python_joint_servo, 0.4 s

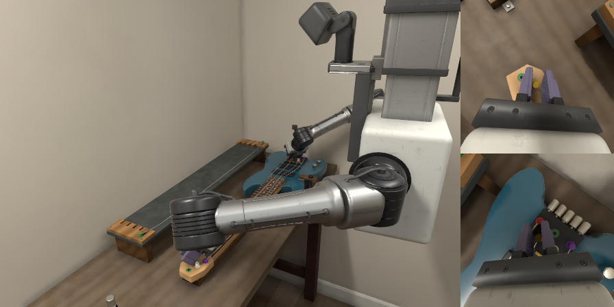R joints 91 86 -119 111 32 -63 -81, 442 -587 959, 44 -51 -74, -76 -65 0, 17. L joints 93 40 -123 117 41 -85 -52, 518 256 960, 52 42 -74, 62 -78 0, 19. Torso joints 550. Base. Camera 41 924 1619, 40 -83 -39, -91 -42 -4
right.servo_j([1.584, 1.497, -2.070, 1.936, 0.555, -1.096, -1.409])
right.gripper.move(0.017)
left.servo_j([1.629, 0.702, -2.141, 2.037, 0.717, -1.490, -0.902])
left.gripper.move(0.019)
torso.move(0.550)
base.move(0.000, 0.000, 0.000)

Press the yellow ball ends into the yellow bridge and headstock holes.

right.servo_j([1.599, 1.513, -2.052, 1.953, 0.574, -1.115, -1.438])
right.gripper.move(0.024)
left.servo_j([1.646, 0.710, -2.133, 2.054, 0.732, -1.501, -0.911])
left.gripper.move(0.025)
